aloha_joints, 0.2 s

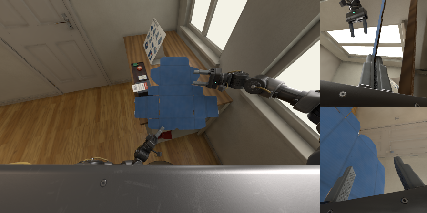R joints 68 57 -87 94 -7 31 -27, 602 -203 1052, 31 93 -19, -2 21 98, 70. L joints 11 14 -90 70 63 35 -73, 385 -14 831, 66 -63 41, 54 1 -84, 3. Torso joints 784. Base. Head 0 56. Camera 122 -1 1467, 56 0 -83, 0 -100 0
[0.200, 0.243, -1.569, 1.225, 1.103, 0.616, -1.269, 0.02, 1.191, 0.988, -1.517, 1.640, -0.122, 0.546, -0.475, 0.64, 0.784, 0.000, 0.000, 0.000, 0.001, 0.976]

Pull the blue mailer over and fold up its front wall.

[0.153, 0.278, -1.516, 1.168, 1.163, 0.751, -1.211, 0.00, 1.167, 0.993, -1.523, 1.578, -0.076, 0.684, -0.573, 0.64, 0.784, 0.000, 0.000, 0.000, 0.001, 0.976]
